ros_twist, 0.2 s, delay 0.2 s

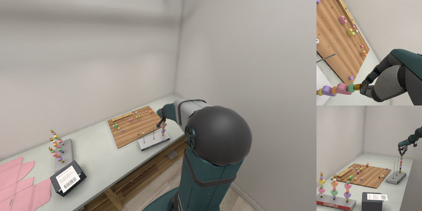R 514 -145 195, 10 -34 -93, 99 10 8, 0, tips 14 40 124, 17 53 126, 7 44 67. Base. Camera 20 135 717, 74 -35 -57, -43 -90 0

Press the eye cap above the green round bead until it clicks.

twist: {linear: {x: 0.000, y: 0.000, z: 0.000}, angular: {x: 0.45, y: -0.01, z: -0.51}}
gripper: {position: 0.000}
thumb: {thumb_x: 0.000, thumb_y: 0.000, thumb_z: 0.000}
index: {index_x: 0.000, index_y: 0.000, index_z: 0.000}
middle: {middle_x: 0.000, middle_y: 0.000, middle_z: 0.000}
cmd_vel: {linear: {x: 0.000, y: 0.000}, angular: {z: 0.00}}
